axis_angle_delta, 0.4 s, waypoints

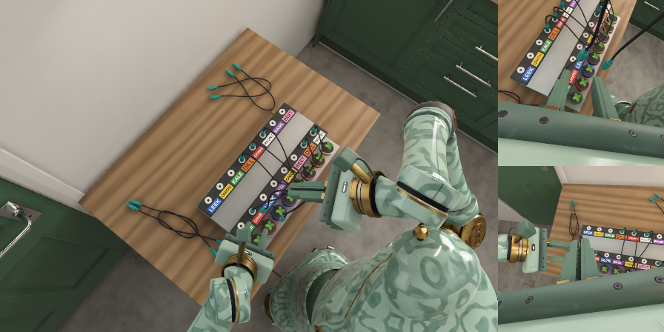R 404 81 470, 58 39 -71, 56 -83 0, 3. L 406 159 285, 34 -63 -70, -88 -48 1, 30. Base. Camera 364 261 1030, 22 -24 -95, -63 -77 5

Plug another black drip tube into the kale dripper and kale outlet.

right position: 0.0 0.0 0.0; gripper: 0.4
left position: 0.0 0.0 0.0
base: 0.0 0.0 0.0
